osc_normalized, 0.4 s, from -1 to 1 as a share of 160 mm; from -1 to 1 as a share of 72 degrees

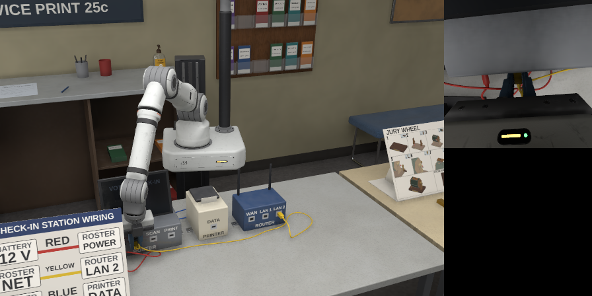R 599 -209 55, -18 -6 -98, -26 97 -1, 14. Base. Camera 1823 -50 920, -91 9 -40, 10 100 1

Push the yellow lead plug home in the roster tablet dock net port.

[-0.056, -0.012, 0.002, 0.003, -0.001, 0.002, 1.00, 0.000, 0.000, 0.000]
